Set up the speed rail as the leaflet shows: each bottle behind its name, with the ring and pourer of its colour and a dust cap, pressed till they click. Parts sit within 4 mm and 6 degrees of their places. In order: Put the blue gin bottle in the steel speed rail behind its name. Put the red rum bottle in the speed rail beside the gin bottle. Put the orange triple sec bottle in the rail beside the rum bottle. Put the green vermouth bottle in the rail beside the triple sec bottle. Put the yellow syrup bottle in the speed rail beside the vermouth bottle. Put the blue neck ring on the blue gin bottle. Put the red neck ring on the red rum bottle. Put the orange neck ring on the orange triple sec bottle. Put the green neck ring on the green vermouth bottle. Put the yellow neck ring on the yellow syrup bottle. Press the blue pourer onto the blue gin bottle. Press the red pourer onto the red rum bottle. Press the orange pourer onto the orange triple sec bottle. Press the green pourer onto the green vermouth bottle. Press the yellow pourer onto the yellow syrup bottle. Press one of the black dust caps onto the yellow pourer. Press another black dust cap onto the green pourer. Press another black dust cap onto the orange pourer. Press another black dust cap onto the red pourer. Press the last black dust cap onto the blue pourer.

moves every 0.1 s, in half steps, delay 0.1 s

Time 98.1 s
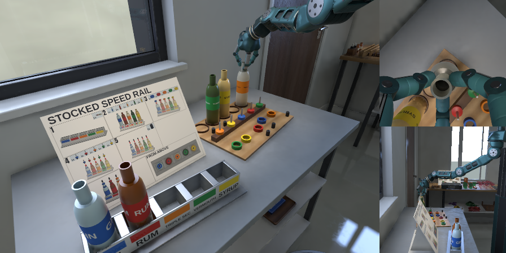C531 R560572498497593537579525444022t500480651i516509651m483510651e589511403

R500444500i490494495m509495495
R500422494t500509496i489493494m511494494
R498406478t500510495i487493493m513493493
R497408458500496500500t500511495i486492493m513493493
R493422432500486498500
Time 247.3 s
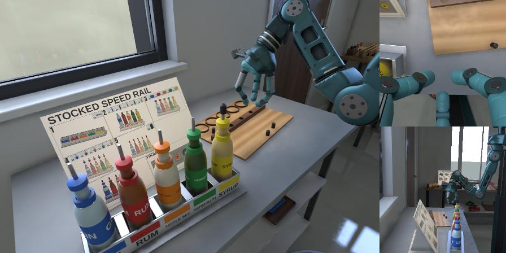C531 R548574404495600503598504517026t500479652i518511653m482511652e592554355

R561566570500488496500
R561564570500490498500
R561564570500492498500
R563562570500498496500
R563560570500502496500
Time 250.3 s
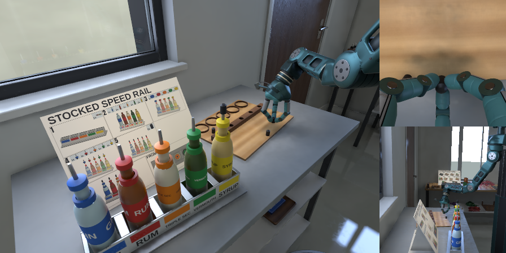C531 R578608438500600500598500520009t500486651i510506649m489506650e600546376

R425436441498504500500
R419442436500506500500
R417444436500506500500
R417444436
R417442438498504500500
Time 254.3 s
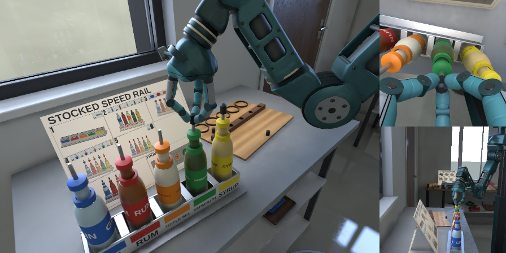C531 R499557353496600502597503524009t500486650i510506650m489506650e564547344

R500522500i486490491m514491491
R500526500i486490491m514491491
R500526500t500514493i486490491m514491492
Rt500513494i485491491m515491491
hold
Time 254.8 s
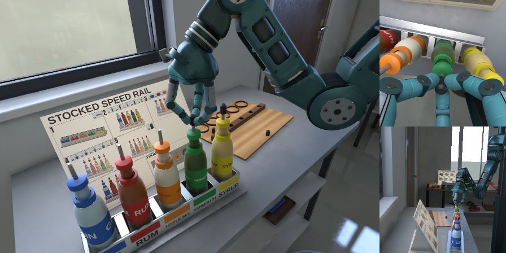C531 R499558353495600502597505524008t500486650i509505649m490506649e565547343

hold
R500514500500500498500
R500506500500500500500t500510495i489493493m511494494
R498504500t500504498i496498498m504498498
R498502500498500500500t500500499i501500500m499500500
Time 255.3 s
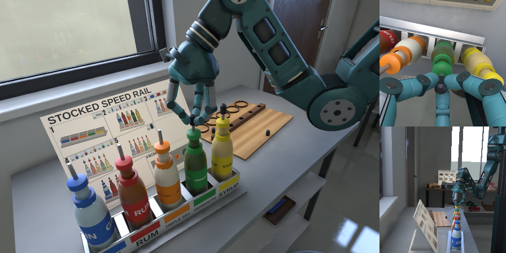C531 R499558353494600502597505524009t500485651i510506649m490506649e565548343

R500500500t500499500
R500498500t500498500i501501500m499501500
R500486500
R500470502
R503448510i500500499
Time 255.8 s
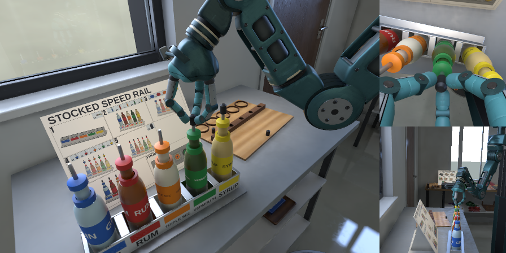C531 R499555353494600501597505524014t500482651i512507650m488507649e563547344

R508442523500498500500
R518464553500494498500t500498501i504502502m498501502
R526496580500490498500t500497501i505503502m496502502
R535518596500490498500i505503502m495503502
R539528597500490498500t500498501i504502502m496502502
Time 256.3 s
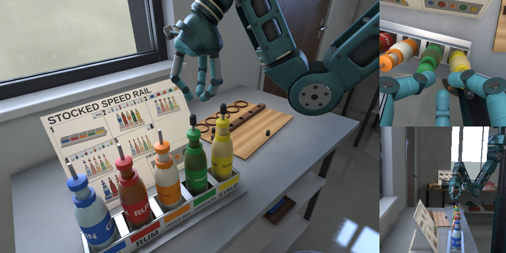C531 R504549368495600501596505529021t500480652i516509651m485509651e562543354

R547538591500492498500
R552546582500494498500
R559554570500500498500
R567562559500504498500m499500500
R570568551500506498500
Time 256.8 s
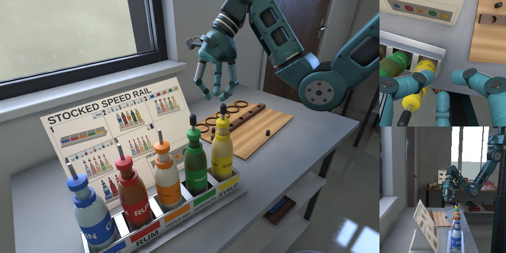C531 R519562388496600500595504532025t500479653i518510652m482510652e574548360

R572568547500506498500
R572568547500506498500
R572570545502506500500
R572570547502506498500
R572568549500506498500
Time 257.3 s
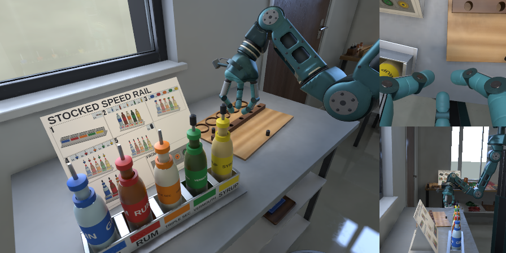C531 R537580400497600500596503527026t500479653i518510652m482511652e588553356

R572564551500504498500
R572562553500504498500
R572560555
R573558559
R573556561502500498500
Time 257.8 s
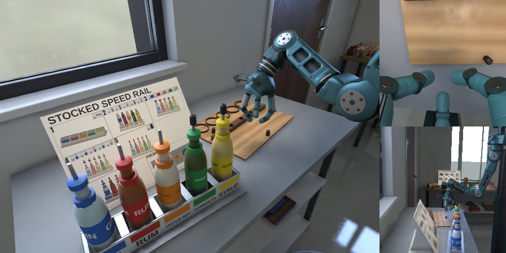C531 R556596414498600499597502524026t500479653i518510652m482511652e595553358

R571554561502502496500
R564558553
R553562544
R532554528
R513540511
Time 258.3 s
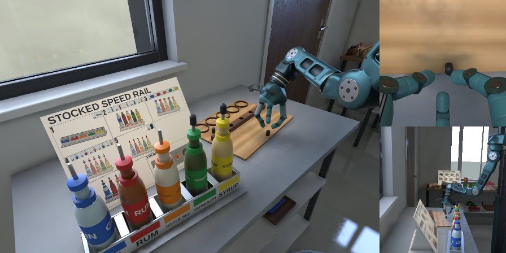C531 R571611427499600499597501523026t500479653i518510652m482511652e598551366

R500522502
hold
R498500498500500500500
R500500498
R502502500t500503500i498499500m502499500
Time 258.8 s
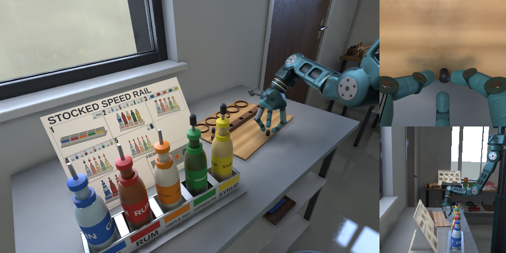C531 R571614427499600500597501523026t500479653i518510652m482511652e598550366

R502510500t500503499i496498499m504498499
R502520502500500498500t500508496i490494495m510494495
R502524500t500502499i498499499m502499499
R500524500t500505499i495497498m505497498
R500516500m503498499
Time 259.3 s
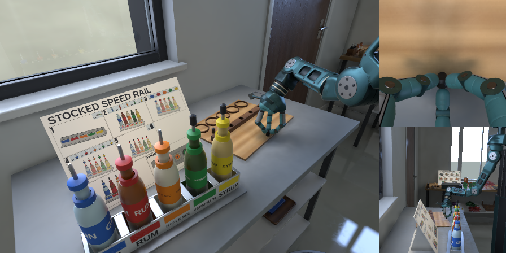C531 R572618427500600499597500523013t500484651i512507650m487507650e598550367

Rt500505498i494497497m506497497
Ri495497498m505497498
Rt500505498i494497498m506497498
Rt500507497i491495496m509495496
R500498500t500508497i490494495m510495495
R500486500t500509496i489494494m511494494
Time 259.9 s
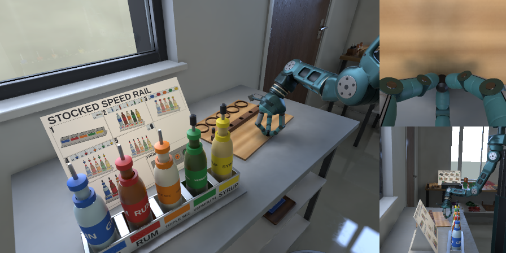C531 R572619427500600500597500523010t500486651i511506650m489507650e598550367

R498468498t500510495i488494493m512494493
R485442489t500509496i490494494m511494494
R466426476
R445426462500502500500t500509495i489494493
R430434451t500511494i487493492m513493492
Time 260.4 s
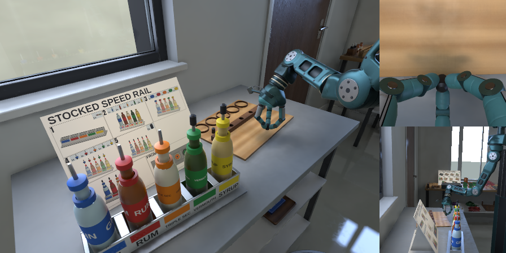C531 R567606424500600500597500523010t500486651i511506650m489507650e597552363

R424438445t500513493i485492490m515491490
R422438446t500513493i484491490m517491490
R422440446m516491490
R422442446
R420442446500496500500
